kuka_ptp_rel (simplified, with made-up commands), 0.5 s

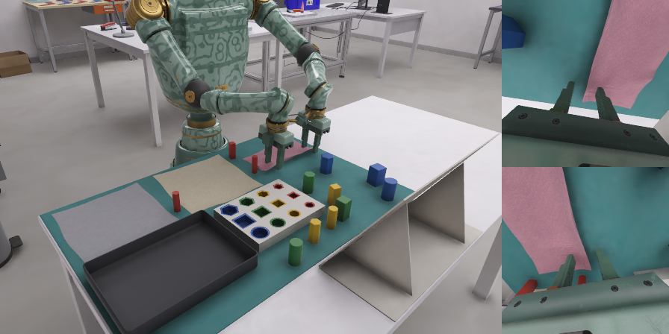R joints 44 -8 -21 64 141 129 66, 528 -83 778, -5 0 -100, 100 0 -5, 40. L joints 63 13 -70 64 91 -105 -10, 529 95 778, -6 0 -100, -100 0 6, 40. Torso joints 320. Base. Camera 1281 -857 1367, -65 58 -49, 66 75 1

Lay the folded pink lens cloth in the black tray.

R: PTP_REL {A1 -1.27, A2 -0.15, A3 0.46, A4 2.12, A5 -0.49, A6 -2.08, A7 0.90}
R: GRIP(40.1)
L: PTP_REL {A1 -0.34, A2 0.67, A3 -0.22, A4 1.86, A5 -2.64, A6 1.74, A7 0.44}
L: GRIP(40.2)
